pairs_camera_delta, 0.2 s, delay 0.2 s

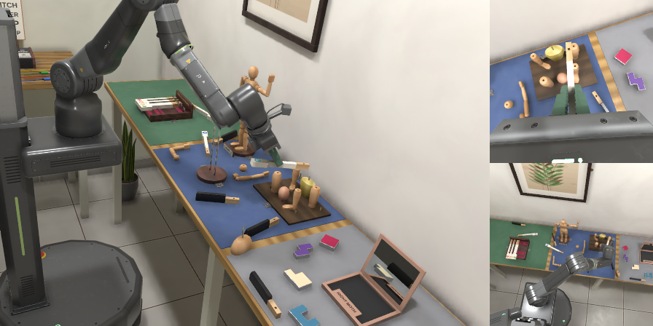R 95 -8 1322, 41 69 60, 27 54 -80, 11. Base. Camera 799, 13 -87 -48

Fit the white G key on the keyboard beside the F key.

position x=-51 y=-74 z=+54 rotation rx=-1.2 ry=+5.9 rz=+4.5 grip=-11 | base forward=+0 left=+0 turn_left=+0.0
